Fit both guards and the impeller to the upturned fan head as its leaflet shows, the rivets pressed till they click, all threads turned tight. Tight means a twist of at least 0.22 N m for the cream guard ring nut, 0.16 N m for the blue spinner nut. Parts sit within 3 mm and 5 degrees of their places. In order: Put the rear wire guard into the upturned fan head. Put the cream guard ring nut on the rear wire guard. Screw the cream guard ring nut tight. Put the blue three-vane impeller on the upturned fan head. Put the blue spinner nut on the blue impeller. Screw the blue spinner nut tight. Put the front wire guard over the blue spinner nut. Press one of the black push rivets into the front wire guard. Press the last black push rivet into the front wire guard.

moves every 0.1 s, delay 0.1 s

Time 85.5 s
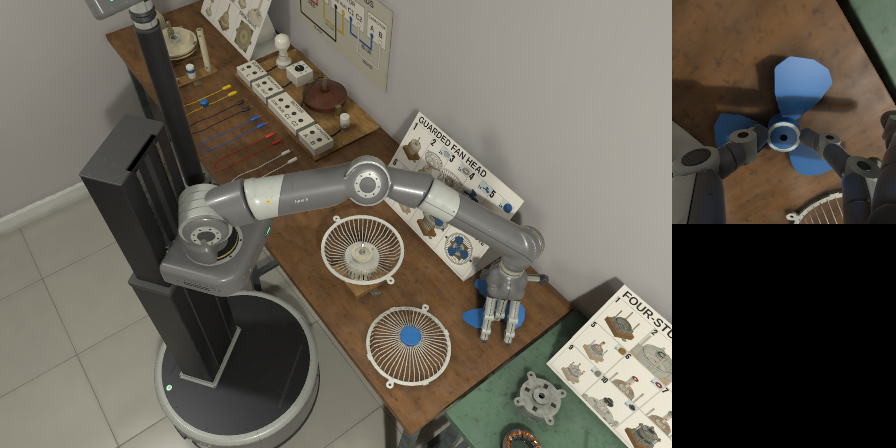C553 R610834432500600500486500401035t500470675i530609669m500528678r470608670e519737458

R498468500500496500500i500492505r500492505e495484505
R496457501500492500500i500492505
R492450503500488500500i500492504
R485449504500485500500
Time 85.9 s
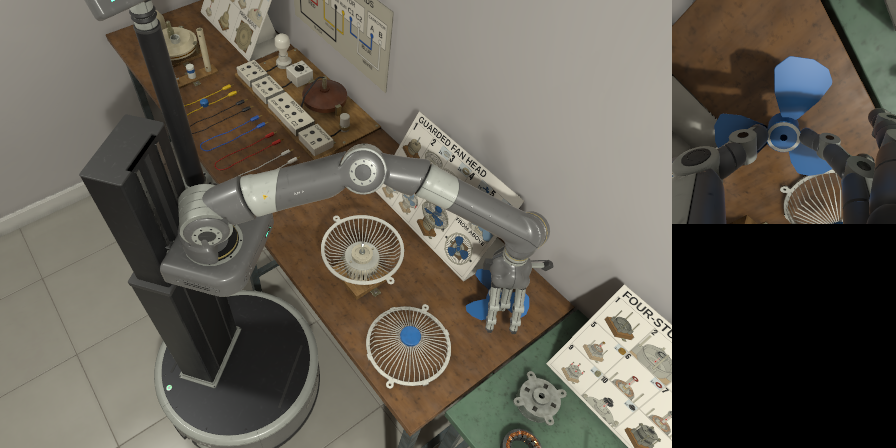C553 R608817433501600500498500400035t500470675i530599674m500528678r470600674e515726461

R478452507500483501500
R471457509500480501500i500497501
R465462511499478501500
R459469512499476501500
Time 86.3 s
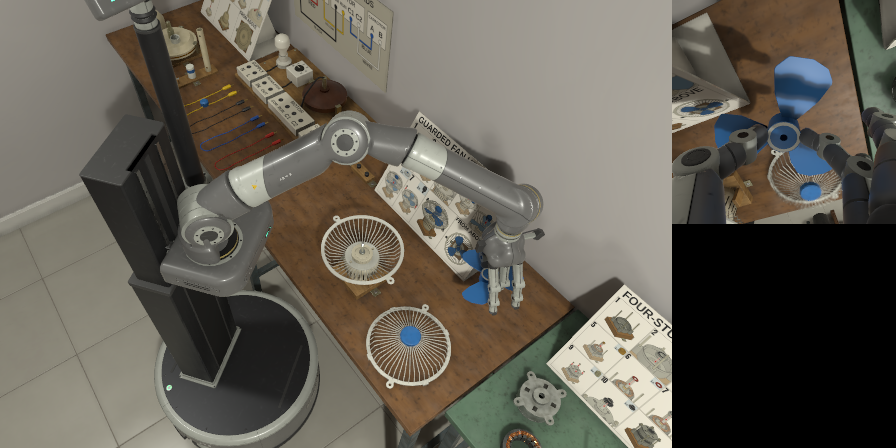C553 R596798436501600500528500404035t500470675i530595676m500528678r470600675e504705466

R454476515500475502500
R451483515500475502500
R450488515500475501500
R449493516500474501500
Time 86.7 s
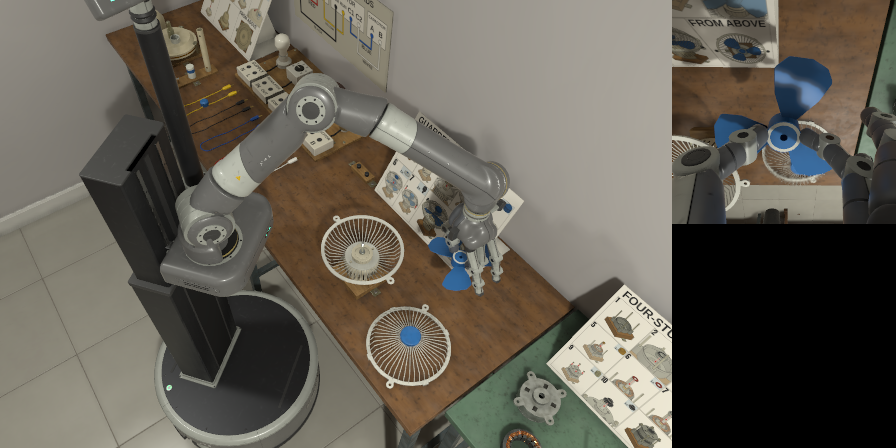C553 R575789443501600500562500421035t500470675i530594676m500528678r470600675e485685468

R449497517500474502500e460470500
R449499516499475502500
R448500516499477501500
R448501516500478501500
